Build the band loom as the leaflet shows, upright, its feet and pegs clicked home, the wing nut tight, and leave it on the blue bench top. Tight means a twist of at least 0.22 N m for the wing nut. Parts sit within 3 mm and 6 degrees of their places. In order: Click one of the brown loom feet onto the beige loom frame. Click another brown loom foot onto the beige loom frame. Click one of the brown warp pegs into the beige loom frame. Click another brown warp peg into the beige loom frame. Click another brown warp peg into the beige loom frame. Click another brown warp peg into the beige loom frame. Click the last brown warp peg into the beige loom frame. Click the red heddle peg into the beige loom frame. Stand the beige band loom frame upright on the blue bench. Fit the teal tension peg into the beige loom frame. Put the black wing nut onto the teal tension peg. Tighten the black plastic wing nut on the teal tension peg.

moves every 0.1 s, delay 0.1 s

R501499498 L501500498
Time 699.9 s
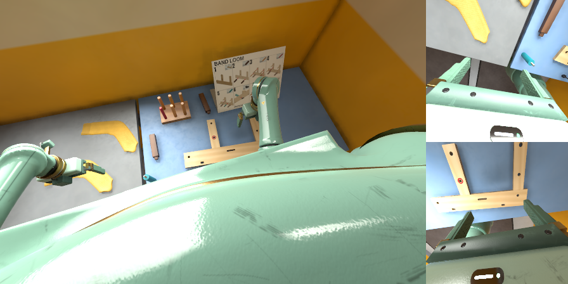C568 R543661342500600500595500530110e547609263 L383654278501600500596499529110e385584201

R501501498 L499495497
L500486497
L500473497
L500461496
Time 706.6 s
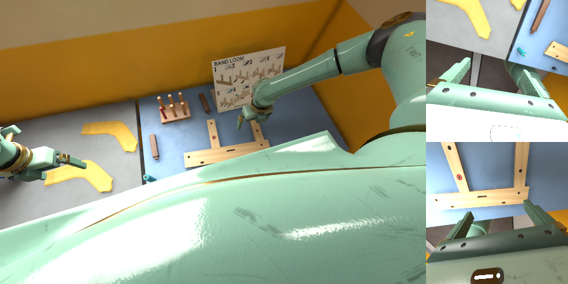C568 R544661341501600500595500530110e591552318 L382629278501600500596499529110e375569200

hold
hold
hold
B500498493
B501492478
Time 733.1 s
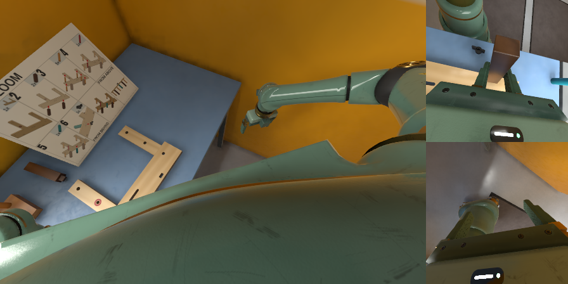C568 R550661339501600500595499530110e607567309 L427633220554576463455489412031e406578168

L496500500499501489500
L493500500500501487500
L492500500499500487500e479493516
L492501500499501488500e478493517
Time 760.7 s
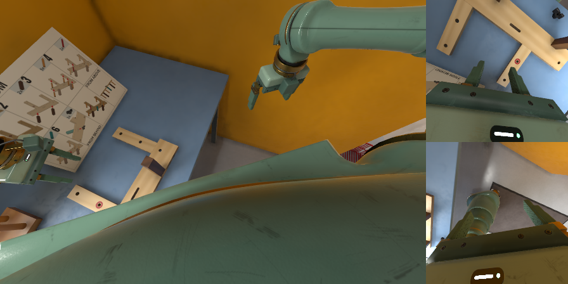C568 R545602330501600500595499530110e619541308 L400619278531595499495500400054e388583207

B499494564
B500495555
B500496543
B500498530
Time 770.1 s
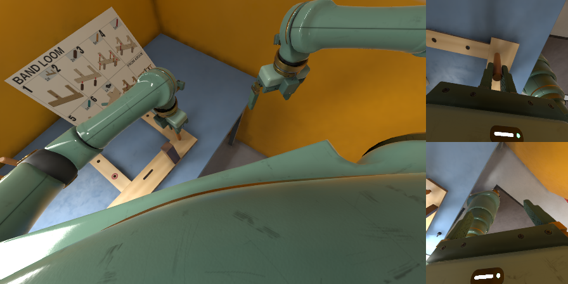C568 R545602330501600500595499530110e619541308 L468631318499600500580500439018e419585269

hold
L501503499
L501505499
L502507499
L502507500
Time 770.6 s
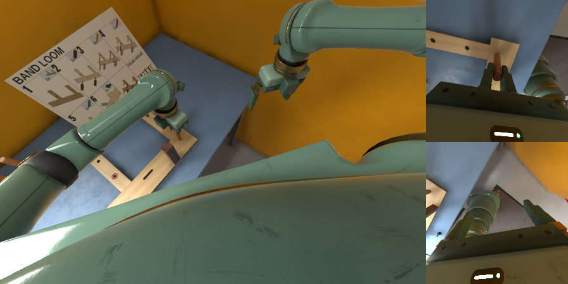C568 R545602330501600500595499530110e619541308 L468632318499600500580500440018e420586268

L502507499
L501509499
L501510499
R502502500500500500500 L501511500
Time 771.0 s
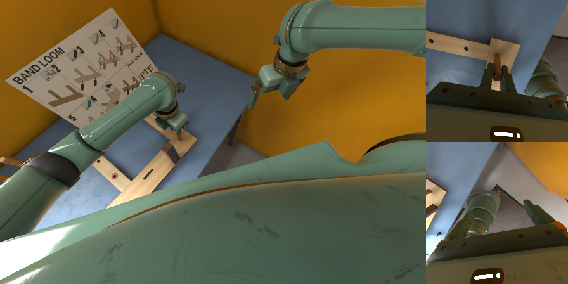C568 R545602330501600500595499530110e618541308 L468634318500600500580500439018e420587268

L502511499
L501500499
hold
hold
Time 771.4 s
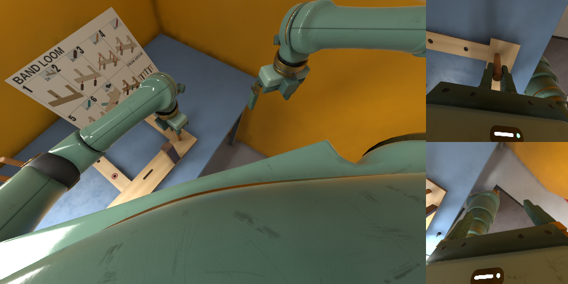C568 R545602330501600500595498530110e618541308 L468633318500600500580500439018e420587267

hold
hold
hold
hold
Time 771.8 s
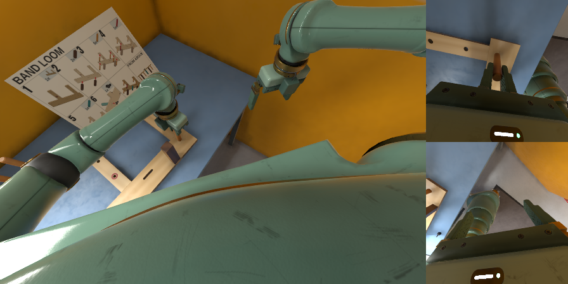C568 R545602330501600500595498530110e618541308 L468634318500600500580501440018e420586267

R502501499
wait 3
L502499499
L502498499
hold
hold
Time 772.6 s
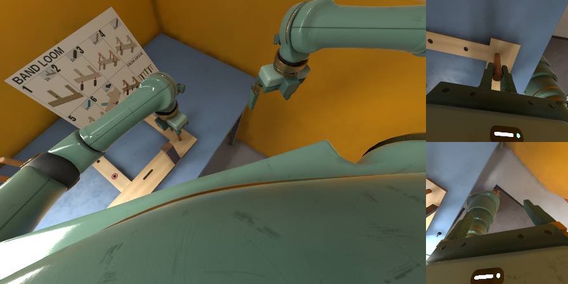C568 R545601329501600500595498530110e619541308 L468633318500600500580500439018e420586268

hold
hold
L501500499500500501522
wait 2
L502501499
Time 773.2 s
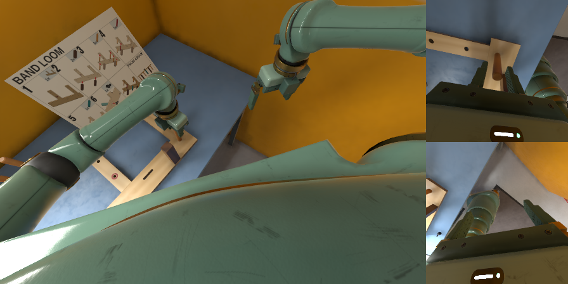C568 R545601330501600500595498530110e619541308 L468633318499600500580501439040e420586268

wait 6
L502501499
hold
hold
hold
L501489499
L499477499501500498500
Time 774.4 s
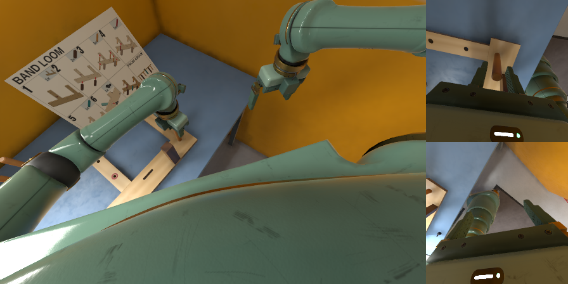C568 R545601330501600500595498530110e618541308 L468633318499600500580501439040e419586268

L490469495503500493500
L479467489505501487500
L464469483508502483500e445501449
L454473477509502481500e443502432
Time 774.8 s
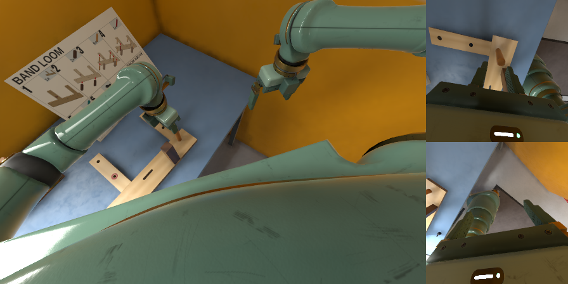C568 R544602329501600500595499530110e618541308 L463622316509599505579496439040e410583265

L448477474507502483500e446496427
L445479474506501487500e453486430
L444483473504501491500e460479433
L442486473502500493500e467473438
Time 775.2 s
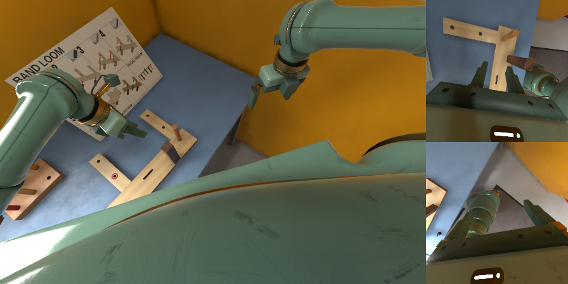C568 R545601330501600500595499530110e619541308 L442612306533593515575483436040e390581239

L441489472e472469443
L440492472e478465449
L439495472499499501500e483463455
L438498472498498503500e487463462
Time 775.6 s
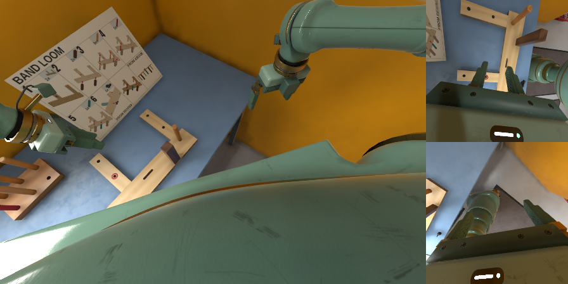C568 R545601330501600500595499530110e619541308 L417607295540590517574480436040e378569216

L437501472496498506500e490464471
L437503472495498508500e493466478
L436506469495498510500e496469483
L436509467494498511500e499481488
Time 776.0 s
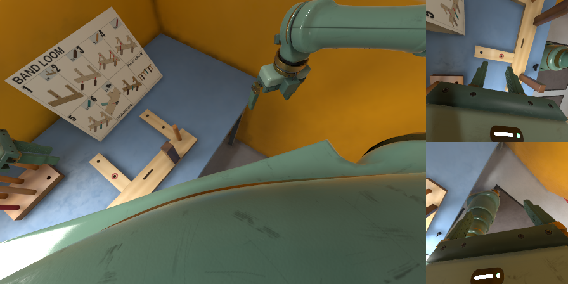C568 R545601330501600500595499530110e619541308 L387607282532594514578482439040e373547200

L436512467493497513500e501498494
L438515467493496514500e503511495
R502502500 L444516469493496515500e502511499
L451515472493497514500e501510504
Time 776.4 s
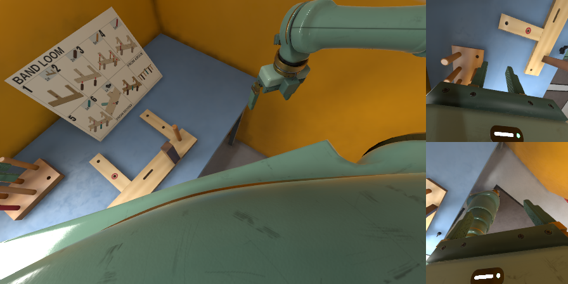C568 R545601330501600500595499530110e619541308 L363611273517598507582490443040e373546197

L464514477494498511500e500509507
L476514482496498508500e501512506
L488513487e502515505
L497511492500499503500e502516505
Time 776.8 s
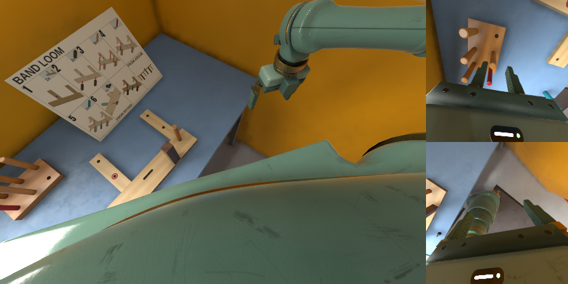C568 R545602330501600500595498530110e619541308 L346618266503600499584497446040e373547198

L502506494e502517505
L502502494
hold
hold
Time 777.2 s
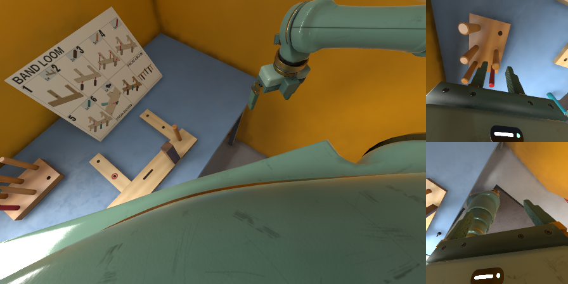C568 R545601330501600500595498530110e619541308 L345622265501600499585499447040e373547198

hold
L501506495501499501500
L500513495
L500519495501500501500
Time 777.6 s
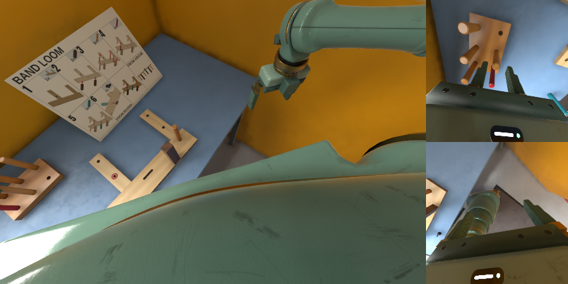C568 R545601330501600500595498530110e619541308 L344624265501600500585499447040e374550198

L500519496
L501516496
L502510497
L501504497
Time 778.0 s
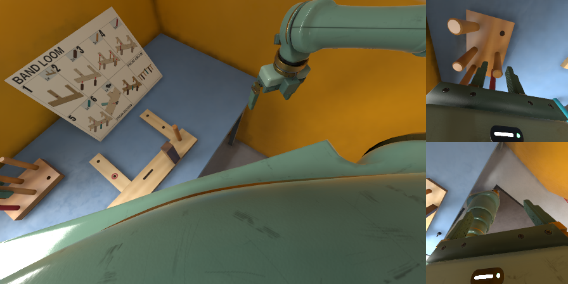C568 R545601330501600500595498530110e619541308 L344632265501600500584500447040e375557199

hold
hold
L502499496501499501493
hold
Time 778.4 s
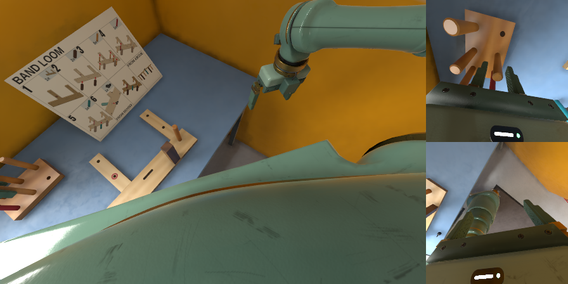C568 R545601330501600500595498530110e619541308 L344633265500600500585500447039e375557199

L502499496500500501500
L501498497
hold
hold
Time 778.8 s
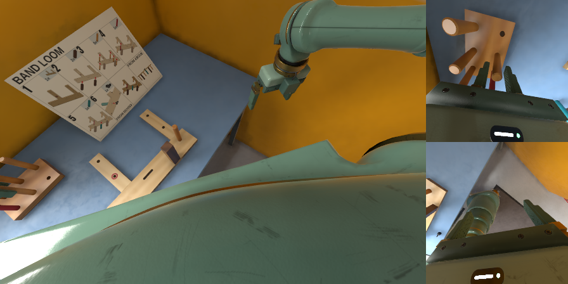C568 R545601330501600500595498530110e619541308 L344633265500600500584501446033e375557199

L502499496
L502499496500499501467
hold
hold
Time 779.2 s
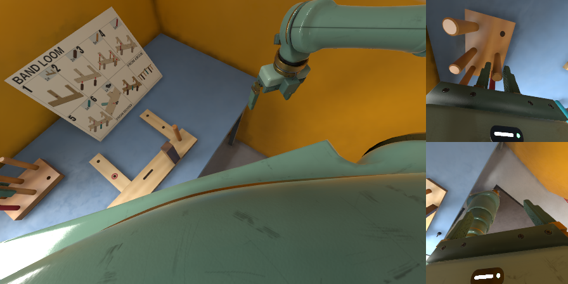C568 R545601330501600500595498530110e619541308 L344633265499600500585501447018e375557199

hold
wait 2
L501489497
L504479497
L513475501501499501500
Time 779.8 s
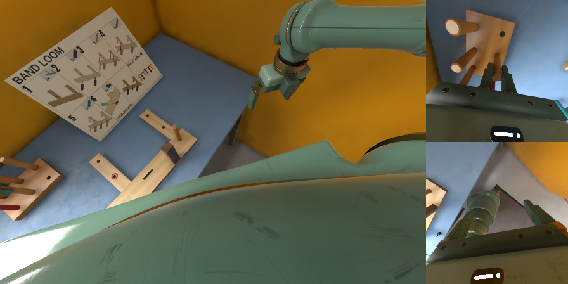C568 R545601330502600500595498530110e619541308 L344629265499600500585501447018e375553198

L524478508501498502500
L538486519501498502500
L550493528501498502500
L556496533
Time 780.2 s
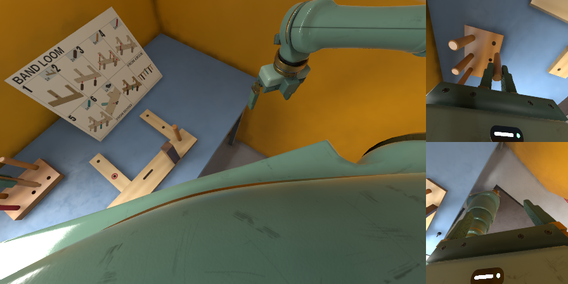C568 R545601330502600500595498530110e619541308 L356623272497600501586503449018e373550199

L556497534501499501500
L557497535501500501500
L557497536
L557497536500501500500e516534544
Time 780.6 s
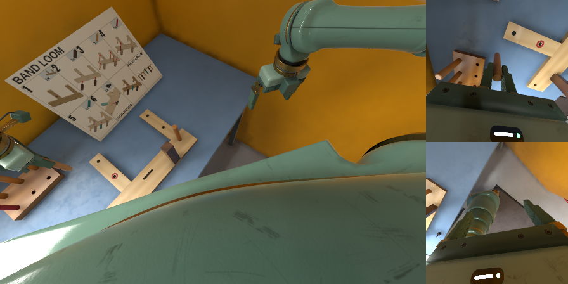C568 R545601330502600500595498530110e619541308 L382622288495600502586505449018e377567214

L557498536500501500500
L557498536500502500500
L557498536500502499500
L557498535500502499500
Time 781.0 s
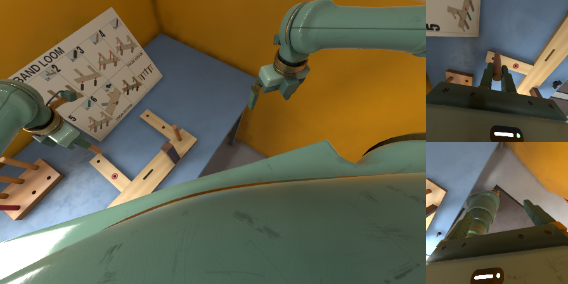C568 R545602330502600500595498530110e619541308 L405621304495600501584505446018e385576235

L557498535501502499500e528513544
L557498535501502498500e531512542
L557499534500503498500e533508541
L555499533500503498500e534505537
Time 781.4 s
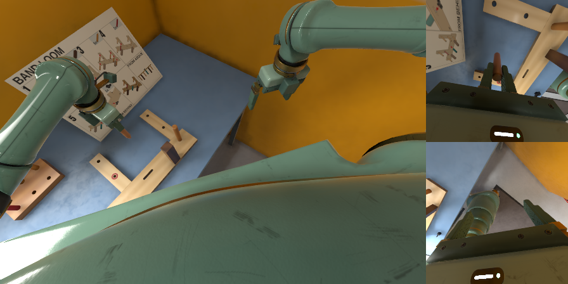C568 R545602330502600500595498530110e619541308 L428621319497600501582503443018e398580256

L551498531500503498500e534503532
L543500525500502498500e529503523
L534502518501502498500
L522505511
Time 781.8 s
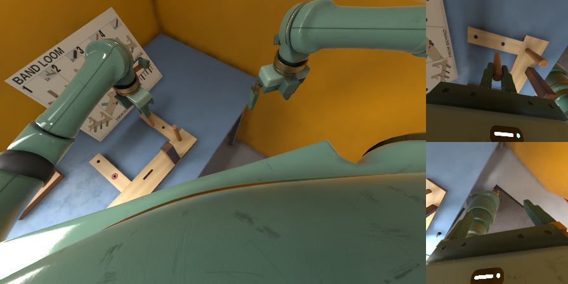C568 R544602330502600500595498530110e618541308 L446620330498600501580502440018e413581269

L513509506
L507512502500500499500
L503513500
L501511499
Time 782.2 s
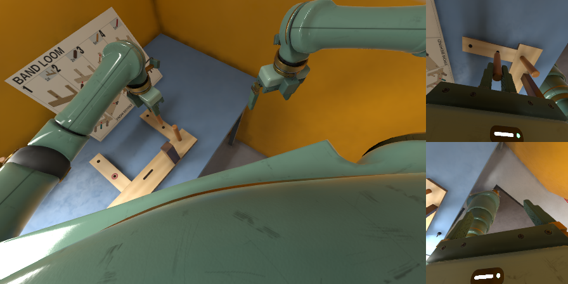C568 R545602330501600500595498530110e618541308 L450624332499600501580501440018e416582270

L501508499
L501505499
L501503499
hold
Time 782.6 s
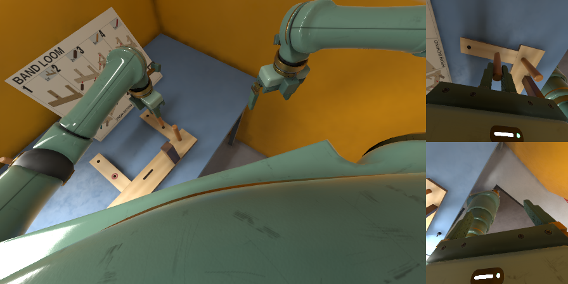C568 R545602330501600500595498530110e619541308 L450627332500600501580501440018e417584269

hold
hold
L503502497498500500500
L503504497497500501500
L502504498
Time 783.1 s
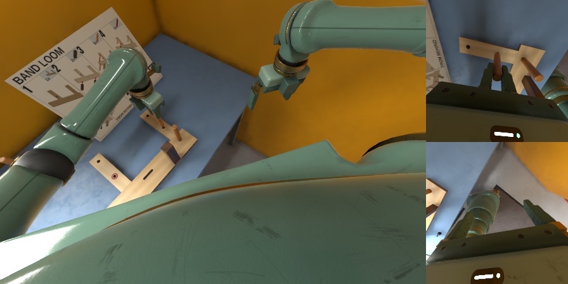C568 R545602330501600500595498530110e619541308 L450628332499600499580500440018e418584269

L502504498
L501505498
L501505499
L502503499
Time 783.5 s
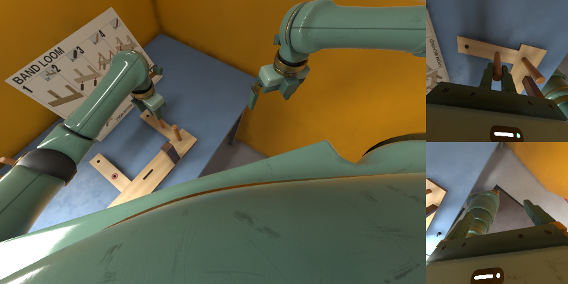C568 R545602330501600500595498530110e619541308 L450630332499600499580500440018e419585269

hold
hold
hold
L501503499
L501505499
